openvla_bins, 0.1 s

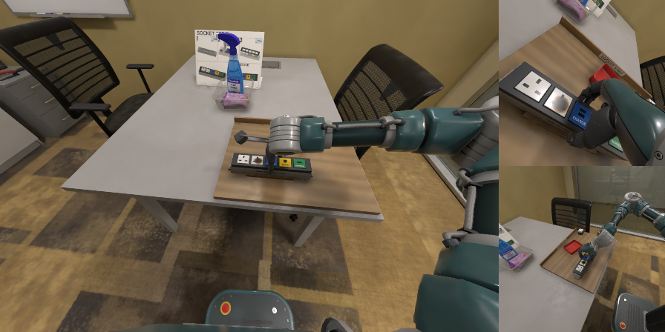R 74 -15 573, 0 66 76, 11 -75 65, 60, tips 15 9 125, 23 84 126, 6 84 126, -10 40 66, -21 39 60. Camera 492, 0 -65 -76

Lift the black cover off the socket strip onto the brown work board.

128 128 128 128 128 128 128 128 135 127 128 124 128 127 123 127 128 128 127 128 128 127
